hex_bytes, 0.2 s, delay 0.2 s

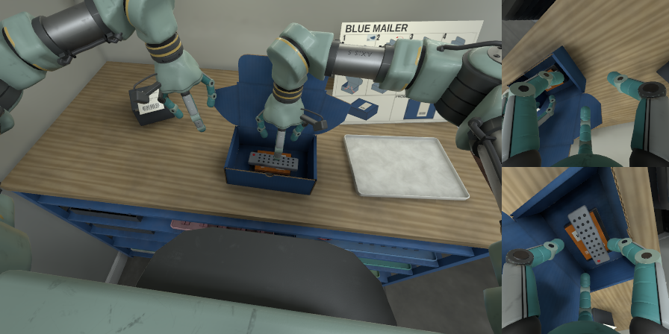R 73 454 396, -1 100 1, -93 0 -37, 74, tips 0 -45 146, 39 23 147, -39 22 147. L -128 373 412, 15 99 3, -97 14 17, 74, tips 0 46 146, 39 -23 146, -39 -22 146. Base. Head 7 55. Camera 1430, 0 82 57, 100 0 0

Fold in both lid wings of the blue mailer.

8E76656557B275F66B7A68008008008008008008008008007457C67588877B2C037A0800800800800800800800800800800800800800800
